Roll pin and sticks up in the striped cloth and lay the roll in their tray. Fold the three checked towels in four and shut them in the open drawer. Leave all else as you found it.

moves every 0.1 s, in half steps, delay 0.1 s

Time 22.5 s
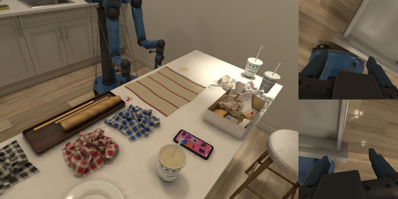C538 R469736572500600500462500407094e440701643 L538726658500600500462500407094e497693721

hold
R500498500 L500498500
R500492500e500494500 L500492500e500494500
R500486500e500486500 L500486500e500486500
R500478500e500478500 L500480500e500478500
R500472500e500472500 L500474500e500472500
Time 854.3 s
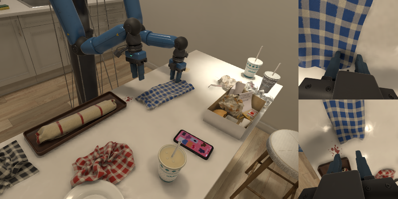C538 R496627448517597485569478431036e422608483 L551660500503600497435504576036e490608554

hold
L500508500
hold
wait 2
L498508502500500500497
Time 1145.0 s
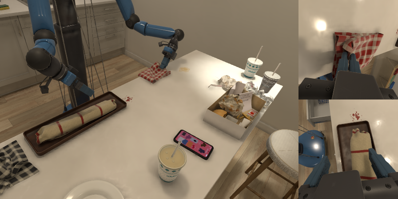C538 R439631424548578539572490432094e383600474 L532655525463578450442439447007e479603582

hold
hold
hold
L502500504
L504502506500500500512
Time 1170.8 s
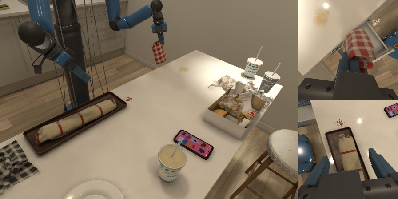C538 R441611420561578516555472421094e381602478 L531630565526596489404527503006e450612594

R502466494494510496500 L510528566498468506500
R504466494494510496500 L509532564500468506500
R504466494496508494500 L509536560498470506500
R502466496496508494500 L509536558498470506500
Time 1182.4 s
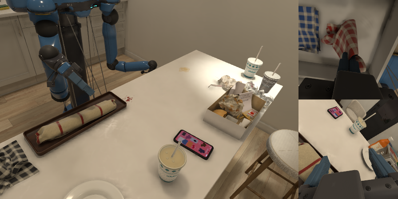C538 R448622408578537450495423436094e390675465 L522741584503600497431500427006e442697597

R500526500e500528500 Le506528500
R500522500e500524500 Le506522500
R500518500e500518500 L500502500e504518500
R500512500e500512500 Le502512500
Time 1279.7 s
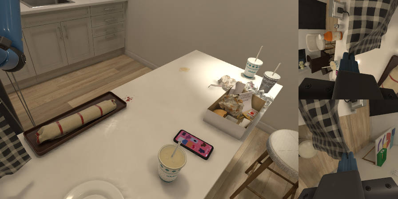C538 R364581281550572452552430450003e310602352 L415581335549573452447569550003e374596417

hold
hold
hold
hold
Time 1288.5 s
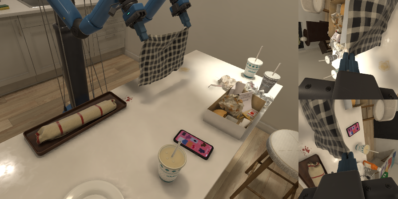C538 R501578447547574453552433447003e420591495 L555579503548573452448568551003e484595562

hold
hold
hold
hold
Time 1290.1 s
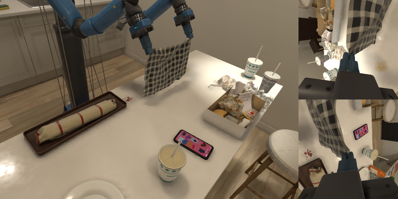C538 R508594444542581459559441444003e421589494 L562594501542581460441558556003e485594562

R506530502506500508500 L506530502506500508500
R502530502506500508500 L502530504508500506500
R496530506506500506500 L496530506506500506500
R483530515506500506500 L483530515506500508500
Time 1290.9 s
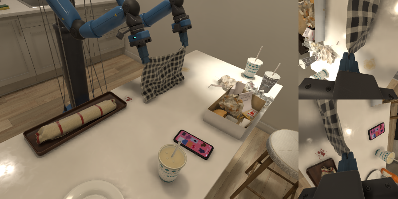C538 R502607451534588468564453439003e417593496 L556607508534589468436546561003e481598565

R466522532506500506500 L466522532506500506500
R466522534506500508500 L466522534506500506500
R464522534506500508500 L464522534506500508500
R464522534506500506500 L464522534504500508500
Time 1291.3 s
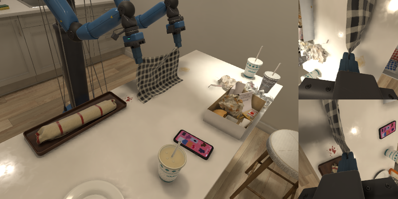C538 R494612458530591472566459437003e412598499 L548612515530591472434541563003e475602569

R466526534506500506500 L466524534504500506500
R466526532506500506500 L468528532506500506500
R468528532504500506500 L468528532506500506500
R468530532504500508500 L468528530506500506500
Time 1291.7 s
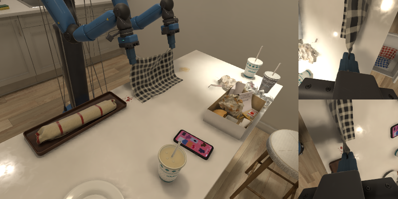C538 R487618465526593475567464435003e405602503 L541618522526594476432535564003e469606574

R468530530506500508500 L468530530506500508500
R470528530506500506500 L468528532506500508500
R468528530506500506500 L468526532506500506500
R466526532506500506500 L468526530504500506500
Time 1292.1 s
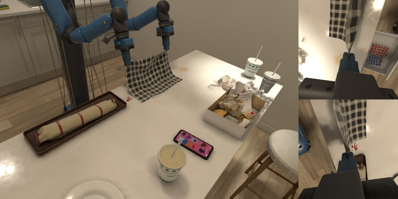C538 R480625472521596480569470434003e399605506 L534624529521596480431529566003e463608578

R468526532504500506500 L466526530504500506500
R468524530504500506500 L468524532506500506500
R468522530506500506500 L470522532506500506500
R471516528 L471518528504500504500
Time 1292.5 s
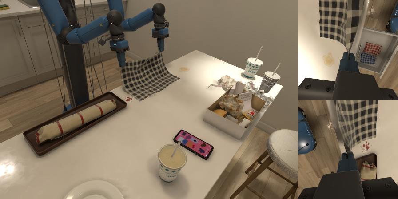C538 R472630479517597483570476433003e393608509 L527630536517597484430524567003e457611583

R473510525504500504500 L473510525502500502500
R473508525 L473506525502500502500
R475506523 L475506523502500504500
R481504517502500502500 L481504517
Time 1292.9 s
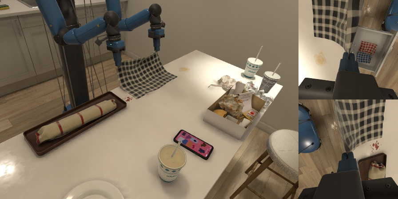C538 R467632484516598485570478433003e389609510 L521632541516598485429522567003e453612586

R489502513 L487502511
R494500506 L494500506502500500500
hold
L500500500
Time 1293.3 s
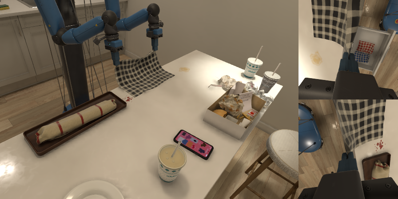C538 R465632486515598486571479432003e386610511 L519632543515598486429521567003e450612588

hold
hold
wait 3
R508496494 L508496492
R515494485498500500500 L515494485498500500500
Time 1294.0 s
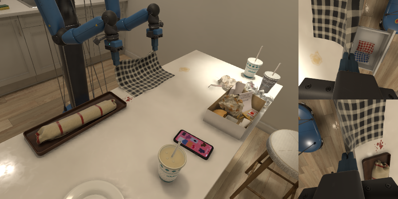C538 R465632486515598486571479432003e387610511 L519632543515598486429521567003e451612587

R523494475 L523494477
R528494468500500498500 L528496470500500498500
R532496468 L530498466
R532500468500500500500 L530500468500500500500
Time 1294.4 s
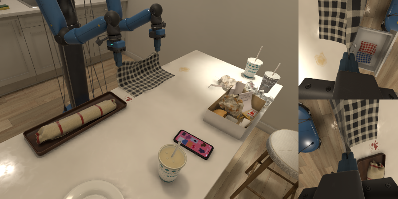C538 R471631480516598485570478432003e393608508 L525631537516598485429521567003e457611583

R530506468502500502500 L530504468500500502500
R530510466502500504500 L530510468502500504500
R532514468504500506500 L530516470504500506500
R532518470504500506500 L531520472506500506500
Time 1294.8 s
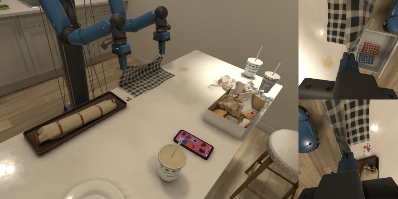C538 R478633473514598487571481432003e401604504 L531633530513598487429519568003e464608577

R529522472504500504500 L527520473506500506500
R525522475506500506500 L523522475504500506500
R521524477506500506500 L521524479504500506500
R521526479506500506500 L519526481506500506500
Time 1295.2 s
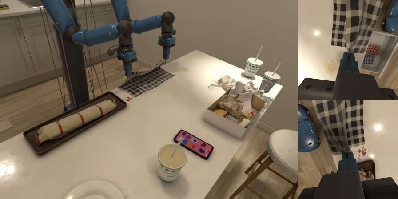C538 R484638467509599491572488431003e408600500 L537638524508599491428512568003e471605572

R519530481506500506500 L517528483506500506500
R517530483506500506500 L515530483506500506500
R515528485504500506500 L515530485504500504500
R513528487504500504500 L513528487504500504500
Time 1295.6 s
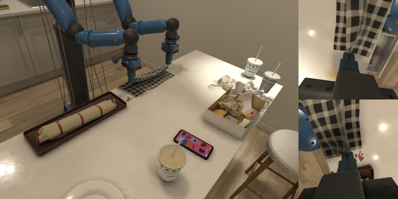C538 R488645463504600496572495431003e414595496 L541645520504600496428505569003e476601568

R511526489504500504500 L511526489504500504500
R509526489 L508526492504500504500
R508526492502500502500 L506526494
R506524494502500502500 L504524496502500502500
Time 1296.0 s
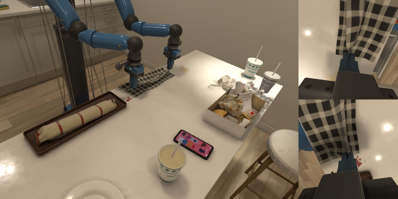C538 R491651460501600499572498431003e417592493 L544651518501600499428501569003e479599565

R504522498502500502500 L504522498
R502520498 L502520498
R500514498 L500516500
R500510500 L500510500
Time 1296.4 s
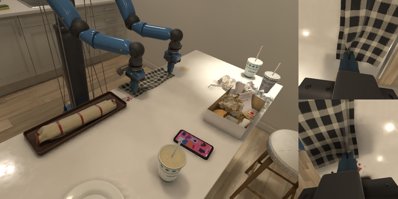C538 R492656459500600500572500431003e419590492 L544656517500600500428500569003e480598564

hold
hold
hold
hold
R498498500 L500490502
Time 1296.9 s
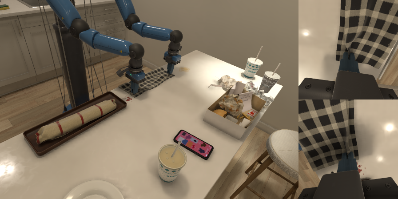C538 R492657459500600500572500431003e419590492 L544657517500600500428500569003e480598565

R498496500 L498480504
R498496500 L494478508
R496496500 L491480513
L489492515
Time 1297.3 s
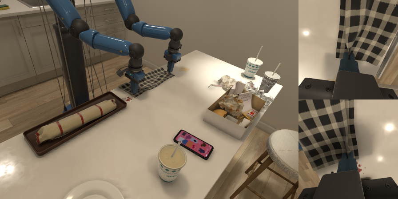C538 R491656459500600500572500431003e419590492 L544653519500600500428500569003e478599566

R496500500 L487506515
R498502500 L493518510
L500518502
R500502500 L502516498
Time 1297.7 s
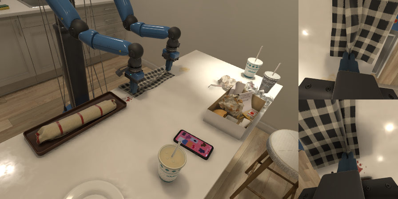C538 R491656459500600500572500431003e418591492 L542654521500600500428500569003e477601567

R500504500 L502512496
hold
hold
hold
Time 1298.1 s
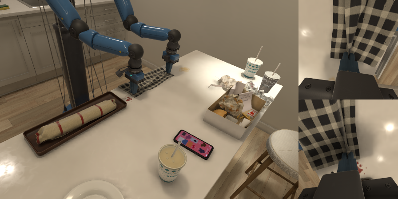C538 R491657459500600500572500431003e418591492 L542657521500600500428500569003e477600567

hold
L502500498
R500498500500500500510 L506500496500500500510
R502498498 L508500494
R504500496500500500523 L508500494500500500523
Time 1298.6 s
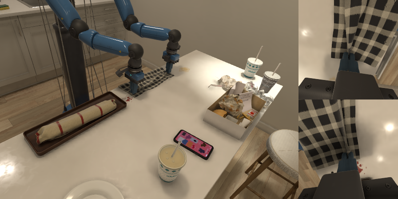C538 R491657459500600500572500431003e418591492 L543657520500600500428500569003e478600566

R508500494 L508498492
R508500492500500500529 L509498489500500500521
R510500491 L511498489
R510498491 L511500489
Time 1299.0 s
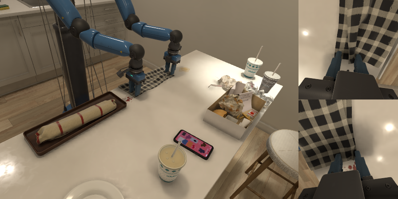C538 R492657458500600500572500431040e421588491 L545657518500600500428500569041e480598564

R508498494 L510500491
R504498496 L508498494
R506492496 L506492494
R504482496 L504482494
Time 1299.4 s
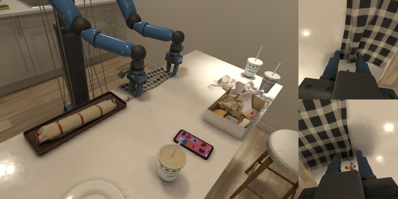C538 R494657456500600500572500431040e422587490 L547657516500600500428500569041e482596563

R502462498498500496500 L504462496496500496500
R500446500494500494500 L502444500492500492500
R490436509492500492500 L494436506491500490500
R479434521491500490500 L487434513491500490500
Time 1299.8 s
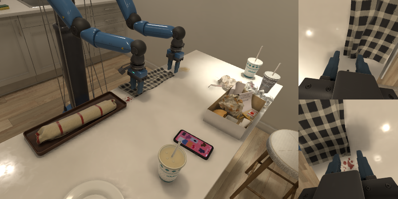C538 R495647456503600497572495431040e419590492 L548647515504600496428506569041e480598565

R471442528491500490500 L481440517489500491500
R469454526492500492500 L481454519491500490500
R481474517494500496500 L487476513496500494500
hold
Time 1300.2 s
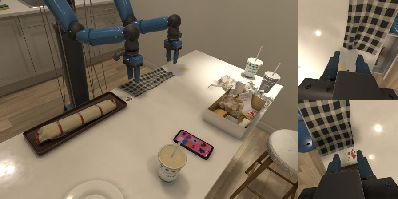C538 R489636461510599490572486432040e411597497 L544636519512599489428516568041e475602569

L502500500
hold
hold
hold
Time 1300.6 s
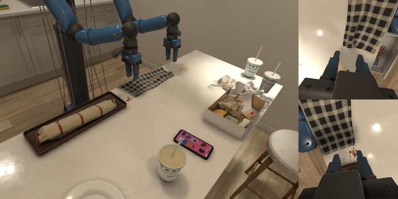C538 R489636461510599490572486432040e411597497 L544636519511599489428516568041e475602569

hold
R496498500
R498498500
R500500500 L500500500
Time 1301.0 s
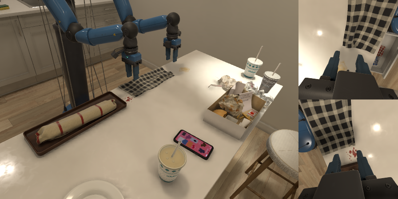C538 R488635461510599490572486432040e411597497 L544636519511599489428516568041e475602569

hold
hold
R492498492502500498517 L490498495500494502504
R483496483504500496500 L481496487498486502500
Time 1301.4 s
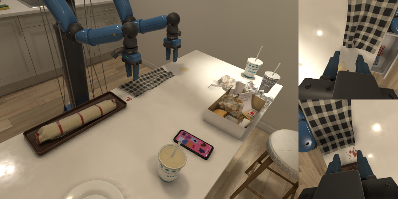C538 R489635461510599490572486432040e411597497 L544636519511599489428515568041e475602569

R473494473506498494500 L471496480498478502500
R466494466508498492500 L463498474498472502500
R464494462508498492500 L460498470496470504500
R466492462508498492500 L460498470496468504500
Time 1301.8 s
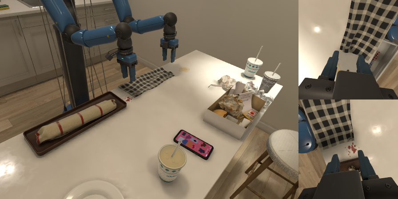C538 R482634455515599495572485432057e405600494 L537635514511599490417515553045e471603567

R466492464508498492500 L460498470498468504500
R466494466508498492500 L458498468498470504500
R468492466508498492500 L458498468496470504503
R470492466508500494500 L458498468496470504500
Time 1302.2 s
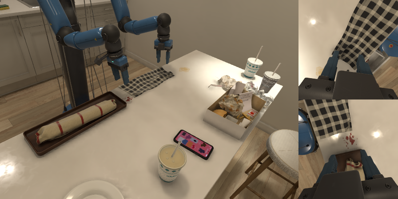C538 R475633447522598501572485432057e400601490 L528635507511599490406513532045e468604565

R468492466508500494500 L458500466496470504500
R468492468508498492537 L458500464496468504500
R470492468506498492500 L456500464498468504495
R472492467506498494500 L456500464498470504500
